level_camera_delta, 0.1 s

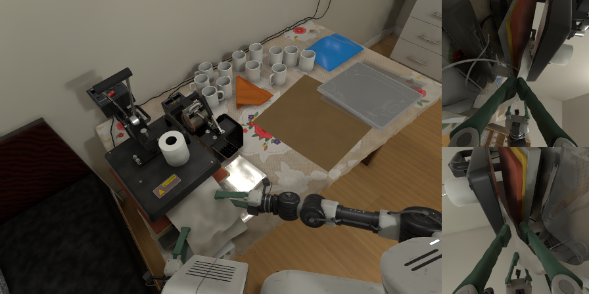R -97 883 419, -95 18 26, 17 98 -4, 20. L -216 888 297, 11 20 97, 1 -98 20, 1. Camera 1779, -9 80 59, 99 11 0

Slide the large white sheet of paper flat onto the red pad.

R514497485500502501500 L500500500500500500499
